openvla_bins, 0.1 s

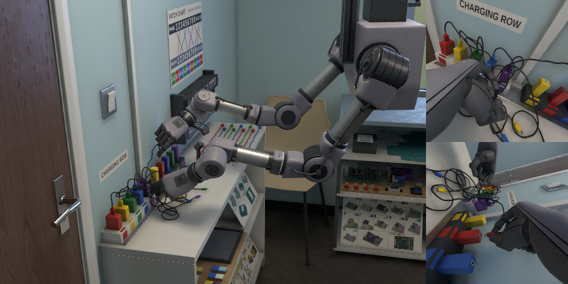R -191 33 1855, -66 72 20, -21 8 -97, 0, tips 21 47 123, 22 62 125, 5 34 76, -11 33 67, -26 33 61. L -140 149 1696, -21 39 90, 92 -24 32, 10, tips 16 -29 108, 22 -63 110, 5 -43 74, -11 -40 66, -27 -38 59. Base. Camera 785, -3 -94 -34

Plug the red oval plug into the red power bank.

128 131 129 128 125 127 0 128 128 128 128 128 128 128 128 128 128 128 128 128 128 128 128 128 128 128 128 128 25 128 128 128 128 128 128 128 128 128 128 128 128 128 128 128 128 128 128
